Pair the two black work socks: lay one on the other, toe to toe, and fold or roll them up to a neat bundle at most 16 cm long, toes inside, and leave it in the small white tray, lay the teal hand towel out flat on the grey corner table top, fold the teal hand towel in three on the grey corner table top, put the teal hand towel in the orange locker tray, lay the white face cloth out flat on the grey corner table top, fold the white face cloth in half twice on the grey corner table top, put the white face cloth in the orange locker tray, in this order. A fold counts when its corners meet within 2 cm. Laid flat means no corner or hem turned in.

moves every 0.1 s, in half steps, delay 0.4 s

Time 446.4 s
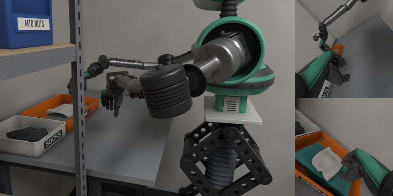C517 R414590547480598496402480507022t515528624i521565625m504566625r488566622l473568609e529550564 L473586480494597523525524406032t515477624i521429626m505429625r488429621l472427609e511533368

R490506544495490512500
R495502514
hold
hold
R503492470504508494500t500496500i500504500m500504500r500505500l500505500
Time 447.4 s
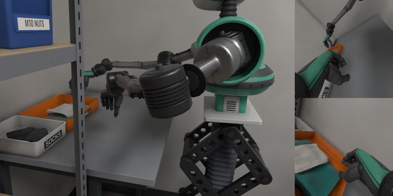C517 R408591565467593486406466493031t515524624i521570625m504570625r487571622l473573609e530548567 L473586480494597523525524406032t515477624i521429626m505429625r488429621l472427609e511533368

R500510406509528484500
R498520406507528484500
R499518430507520486500e469488444
R500508464504510494500e481488473
hold
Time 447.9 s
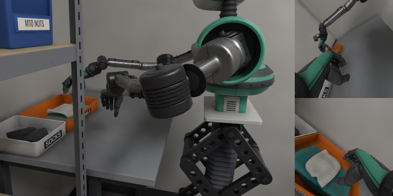C517 R410589544477597498403478512067t515506624i521588625m504588625r487588622l473588609e528550563 L473586480494597523525524406032t515477624i521429626m505429625r488429621l472427609e511533368

R502500502
hold
R500508500
R500522500
R500534500
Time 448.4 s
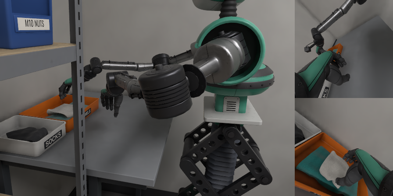C517 R410592532484599504404483522068t515505624i521588625m504588625r487588622l473588609e522549552 L473586480494597523525524406032t515477624i521429626m505429625r488429621l472427609e511533368

R502536502
R502534500
R502536502
R500534500500500500500
R500534502
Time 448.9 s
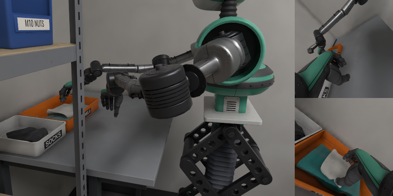C517 R410598533484599504404483522068t515505624i521588625m504588625r487588622l473588609e523550551 L473586480494597523525524406032t515477624i521429626m505429625r488429621l472427609e511533368

R500526500
R502514500
hold
hold
Rt500501500i501499500l500501500
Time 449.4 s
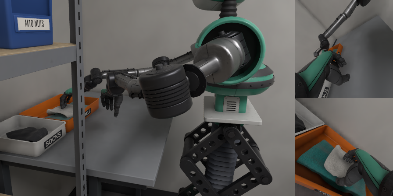C517 R410606533484599504404484522068t515505624i521588625m504588625r487588622l473588609e523552549 L473586480494597523525524406032t515477624i521429626m505429625r488429621l472427609e511533368

R498500502t500506500i500495500m500495500r500496500l500494500
R496500502500500502500i500494500l500494500
R494500502t500505500i500494500m500495500r500495500l500495500
R496500502500500502500t500505500i500495500m500495500r500495500l500495500
R494498502500500504500i500495500m500495500r500495500l500495500
R496500502502500504500t500504500i500495500m500495500r500495500l500495500
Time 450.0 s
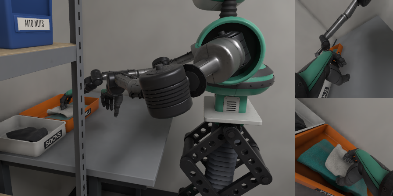C517 R410606533484599504404483522062t515508624i521586625m504586625r488586622l473584609e523552548 L473586480494597523525524406032t515477624i521429626m505429625r488429621l472427609e511533368

R496502502502500504500t500504500i500495500m500495500r500495500l500495500
R496502500502500504500t500504500i500495500m500495500r500495500l500495500
R496502502500500504500t500504500i500495500m500495500r500495500l500495500
R496500502500500504500t500504500i500495500m500495500r500494500l500495500
R494500502502500506500t500504500i500495500m500495500r500494500l500495500
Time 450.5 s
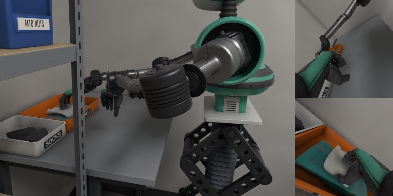C517 R408606533481598504405480522050t515515624i521580625m504579625r488579622l473577609e523552547 L473586480494597523525524406032t515477624i521429626m505429625r488429621l472427609e511533368

R494500500502500506500t500504500i500495500m500495500r500494500l500495500
R496500500502500508500t500505500i500495500m500495500r500494500l500495500
R496500502502500508500t500505500i500495500m500495500r500494500l500495500
R496502502502500510500t500505500i500494500m500495500r500494500l500495500
R496502502502500510500t500506500i500494500m500495500r500494499l500495500
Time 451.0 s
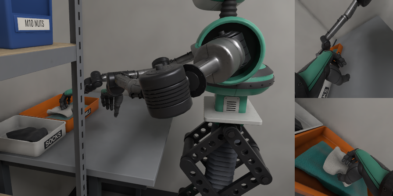C517 R407606534476597505406476522038t515520624i521573625m504572625r488570622l473568609e523553547 L473586480494597523525524406032t515477624i521429626m505429625r488429621l472427609e511533368

R496502502504500510500t499506500i500494500m500495500r500494499l500495500
R494502502503502512500t499507500i500493500m500494500r500494500l500495500
R494502502503502516500t499508499i500493499m500494499r500495500l500495500
R496502502503500520500t500503499i500492499m500493499r500494500l500495500
R496504504505500522500i500493499m500494499r500494499l500495500
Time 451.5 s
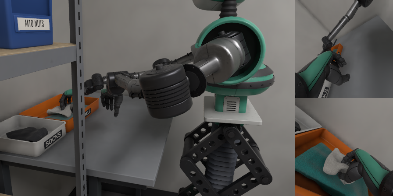C517 R405606534469595507408468521027t516525625i521567626m504566626r487561622l472560609e524555548 L473586480494597523525524406032t515477624i521429626m505429625r488429621l472427609e511533368

R496504504507500526500i500493499m500494499r500494499l500495500
R498506502509500530500i500493499m500494499r500494500l500496500
R498506502507500532500i500493500m500494500r500494500
R498506500505500522500i500493499m500494499
Ri499491498m501493499
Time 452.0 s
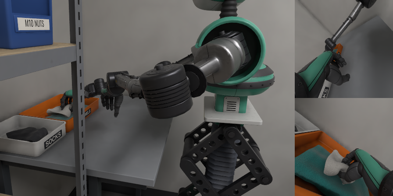C517 R404606534454588511414453520019t516525625i521559626m504558626r487553622l472552609e527559548 L473586480494597523525524406032t515477624i521429626m505429625r488429621l472427609e511533368

Ri499495498m501493499
Rt500508499m500497499
Rt501522495i499489496m500495497
Rt503536488i498481492m501491494
Rt504544482i498476489m501488493
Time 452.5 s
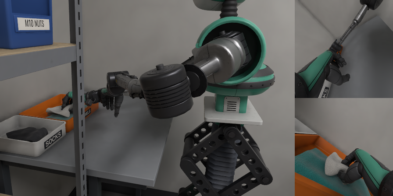C517 R403606534440579514423438518016t516523625i522554627m504553626r487549623l472549609e530563546 L473586480494597523525524406032t515477624i521429626m505429625r488429621l472427609e511533368

Ri496477489m501488493
Rt504542481i496477489m502488493
Rt505543481i497475488m504487494
hold
Rm499486493
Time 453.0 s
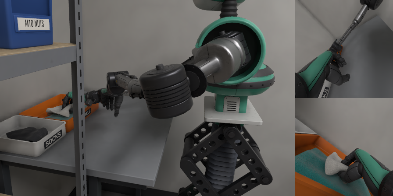C517 R403606534440578514424438518010t516526625i523552626m503552626r487549623l472549609e530563546 L473586480494597523525524406032t515477624i521429626m505429625r488429621l472427609e511533368

Ri497475488
R498502504
R498496504m498486493
R498488504
R498482504t505544481
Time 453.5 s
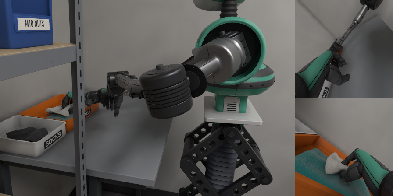C517 R403606534440578514424438518009t516527625i522552626m508551626r487549623l472549609e530563546 L473586480494597523525524406032t515477624i521429626m505429625r488429621l472427609e511533368

R498478502t505544480m501485492
R500476500
R500478500e499492514
R500486500
R500494500
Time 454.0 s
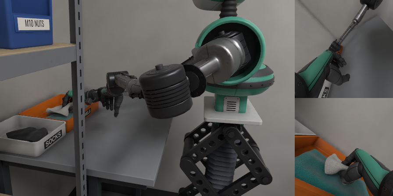C517 R403604535440578514424438518009t515527625i521552626m504551627r486549623l472549609e530563547 L473586480494597523525524406032t515477624i521429626m505429625r488429621l472427609e511533368

hold
hold
R500466500
R502434500498500498500
R504414502498500496500
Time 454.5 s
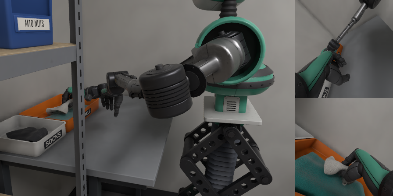C517 R403600535440578514424438518008t515528625i521552626m505551627r486549623l472549609e530562550 L473586480494597523525524406032t515477624i521429626m505429625r488429621l472427609e511533368

R508418502498500494500e496474536
R518424503498496492500e502472546
R534436504499490486500
R554454506499482480500
R570468507497476474500
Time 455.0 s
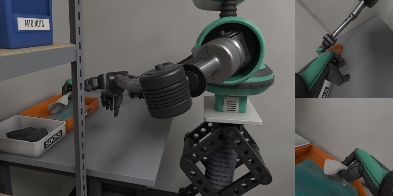C517 R404588535441580514423439518009t515528625i521552626m505551627r486549623l472549609e530560554 L473586480494597523525524406032t515477624i521429626m505429625r488429621l472427609e511533368

R580480508497472470500i497475488
R584484506497470468500
R584490504497470470500e539460566
R582496502499468472500
R570500499501466478500
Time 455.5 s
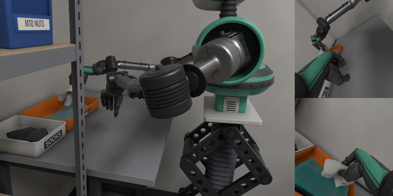C517 R416576535453588506412452508008t516527625i521551626m505550626r487548622l472549609e535554569 L473586480494597523525524406032t515477624i521429626m505429625r488429621l472427609e511533368

R556504497501462486500t503546479
R548506496500458494500
R544508494500458496500
R544510492500458496500
R544512492500460496500
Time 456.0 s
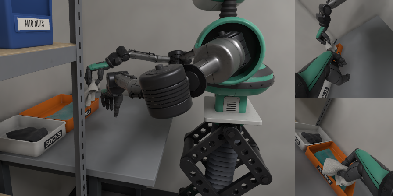C517 R437575535472596496406472482007t518527625i521550625m505548626r487547622l472549609e544545584 L473586480494597523525524406032t515477624i521429626m505429625r488429621l472427609e511533368

R546512492502460496500
R546514492502458496500m500489494
R545514490500458496500
R545514490500458496500m500489494
R543514490502458496500
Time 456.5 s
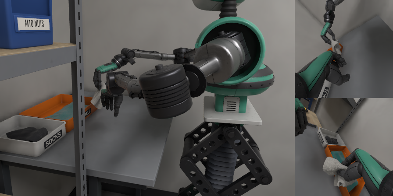C517 R450577532479597488419475447006t521527625i521550625m505547625r487547622l472549609e553542591 L473586480494597523525524406032t515477624i521429626m505429625r488429621l472427609e511533368

R545518488502460496500
R555526485494464500500
R565534481488470503500
R569540477484472505500
R569542473484472505500e540516506
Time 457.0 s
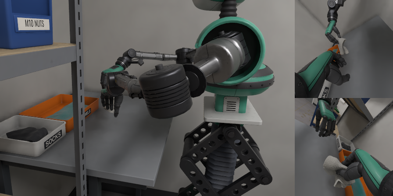C517 R462581529486598483443478421005t524528625i521550626m504546625r487547622l472549609e556543592 L473586480494597523525524406032t515477624i521429626m505429625r488429621l472427609e511533368

R569544473484472507500
R565546477484474507500 L498502502502500500500
R552550490484482505500 L494510510510508502500
R536552510486490503500t495543480 L489518518518514503500
R523552523488496503500 L485524523524518503500
